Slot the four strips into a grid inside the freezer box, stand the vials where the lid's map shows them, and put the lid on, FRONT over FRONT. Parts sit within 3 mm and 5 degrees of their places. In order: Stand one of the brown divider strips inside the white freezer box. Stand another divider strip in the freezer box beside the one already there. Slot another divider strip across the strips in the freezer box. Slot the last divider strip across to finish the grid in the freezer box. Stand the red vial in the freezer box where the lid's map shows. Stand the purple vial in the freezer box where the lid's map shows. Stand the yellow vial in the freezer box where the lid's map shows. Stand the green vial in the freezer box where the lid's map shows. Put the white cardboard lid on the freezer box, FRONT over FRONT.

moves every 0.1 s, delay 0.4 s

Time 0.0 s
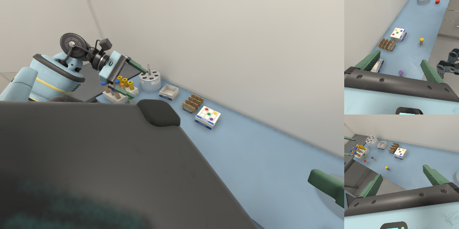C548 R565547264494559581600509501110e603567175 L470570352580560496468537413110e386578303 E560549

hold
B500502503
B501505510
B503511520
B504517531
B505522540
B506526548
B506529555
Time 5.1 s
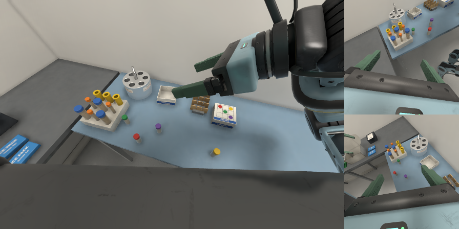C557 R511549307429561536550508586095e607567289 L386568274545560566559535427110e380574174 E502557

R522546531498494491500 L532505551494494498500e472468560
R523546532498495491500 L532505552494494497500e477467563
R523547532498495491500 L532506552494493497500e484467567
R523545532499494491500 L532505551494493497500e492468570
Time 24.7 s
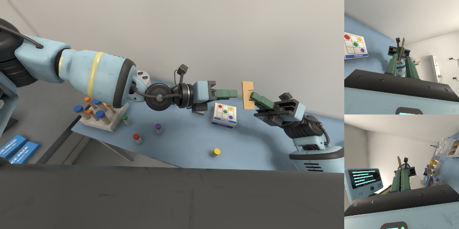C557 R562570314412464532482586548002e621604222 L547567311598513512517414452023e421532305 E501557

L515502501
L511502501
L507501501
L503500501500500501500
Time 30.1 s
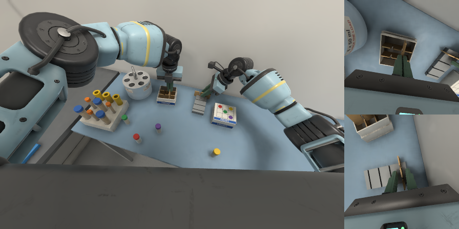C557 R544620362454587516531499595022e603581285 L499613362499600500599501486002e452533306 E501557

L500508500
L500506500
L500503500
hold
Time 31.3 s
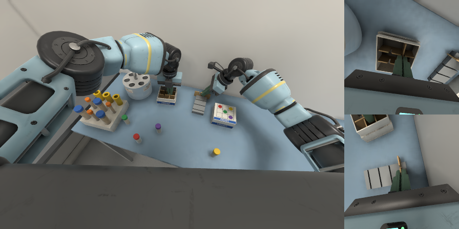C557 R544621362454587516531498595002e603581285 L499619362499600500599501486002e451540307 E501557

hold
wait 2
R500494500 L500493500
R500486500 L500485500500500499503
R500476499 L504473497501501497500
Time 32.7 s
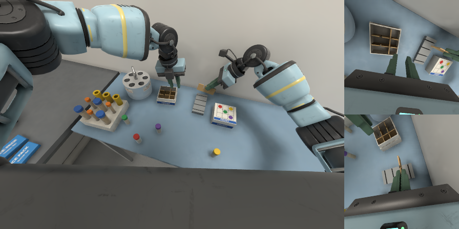C557 R545604356440579513535512593002e609578283 L507597353524597506596477481023e437525305 E501557

R510477470486508529500 L535469461508505468500
R509482476489506524500 L529478466506504474500
R507486482493504518500 L523485472504504480500e518468492
R506488486494504515500 L518490477504503483500e524468492
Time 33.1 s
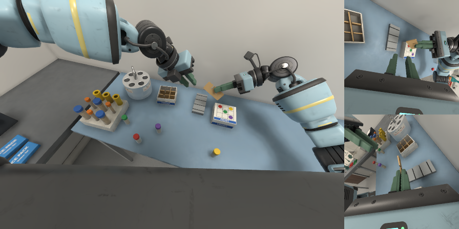C557 R549593342413548509534545583002e619585269 L522579337564575514575441470023e420517301 E501557

R506489486494504514500 L516490481505502484500e520485497
R508486481491505518500 L519492478505502481500e515507506
R511480475488506525500 L525493473506503477500e515525514
R514477472488508529500 L523496478505502482500e516525513
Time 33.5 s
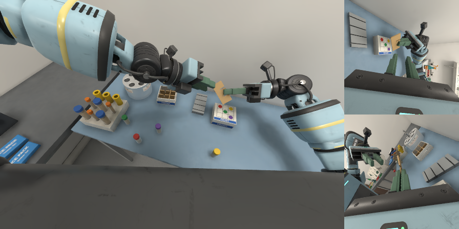C557 R552585332403519512522566572002e623593254 L534571323588546514548421461023e419510298 E502557

R515477471488508529500 L516499489502501491500e512516508
R513480476490506524500 L509500496501501496500e507508504
R509486484493504517500
R505494492496502510500
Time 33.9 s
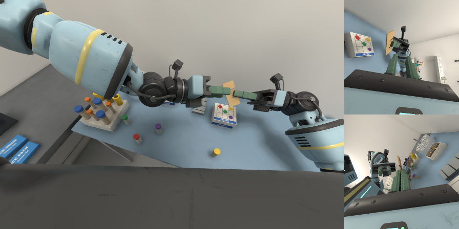C557 R557576321404486523502582558002e624600235 L544567312598516514520414453023e429512301 E502557

L500499501
R500500500
hold
hold
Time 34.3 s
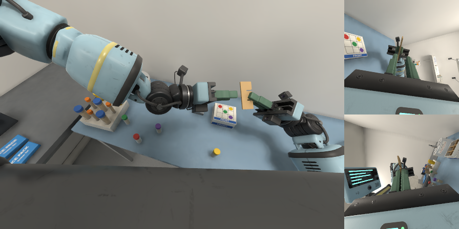C557 R561570314412465532484586549002e621605223 L547567311598512513517414452023e431514302 E501557

L504501501499500501500
L509503503499501503500
L512504503499501503500
L513503502
L515503502
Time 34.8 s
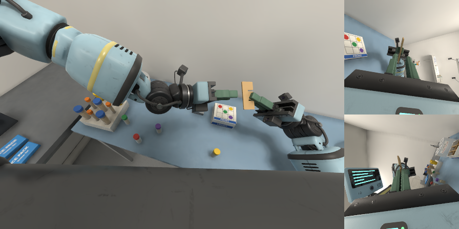C557 R561570314412464532482586548002e620606222 L547567311598512513517414452023e431514302 E501557

L516503502e517502501
L514502502
L510501501
L505501500
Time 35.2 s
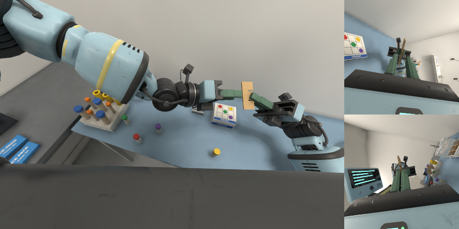C557 R561570314412464532483586548002e620606222 L551568312598515512519414453023e435515303 E501557

hold
hold
L500500500500500500477
hold
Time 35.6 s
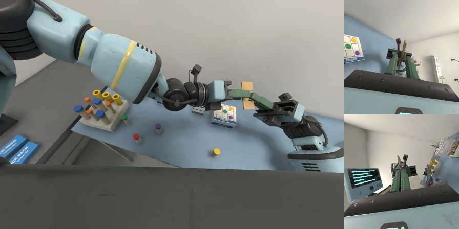C557 R561570314412464532483586548002e620606222 L557569313598515512519414453023e441516303 E501557

hold
hold
hold
hold
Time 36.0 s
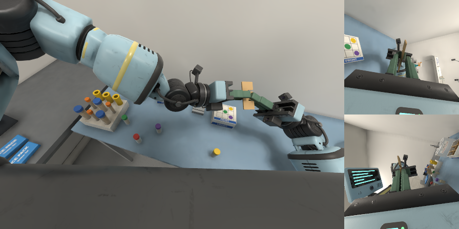C557 R561570314412464532483586548002e620606222 L558570313598515512519414453006e441516303 E501557

R500500500500500500520
hold
hold
hold
hold
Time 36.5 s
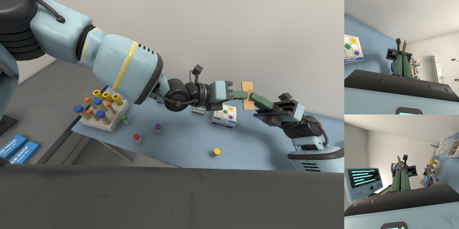C557 R561570314412464532483586548002e620606222 L558570313598515512519414453002e441516303 E501557

hold
R505502498500500500513 L494498502
R507505495501500499500 L488498506500500502500
R496510492503498493500 L477503515498499508500e480489496
R481513491506496487500 L468511522496498515500e475487494
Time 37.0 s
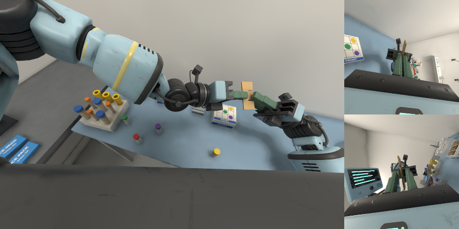C557 R561570314412464532483586548022e620606222 L558570313598515512519414453002e441516303 E501557

R463515491509495482500 L464518528494497521500
R450517492510494479500 L462524532493496525500
R444517492511493477500 L459526535494496527500
R443518491512492476500 L456529536493496529500e482516502
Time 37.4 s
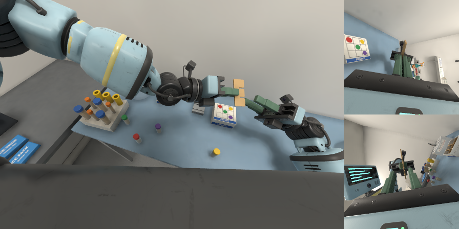C557 R561573312409470529488585551035e621605220 L550570317596524513527415455002e436514303 E501557

R442518491512492475500 L455529535492495530500e498504501
R443519491512492475500e495490547 L456527533492496530500e509497501
R443519491512492475500e486494551 L455527534493496530500
R443519492512493475500e475498555 L454526534493496530500
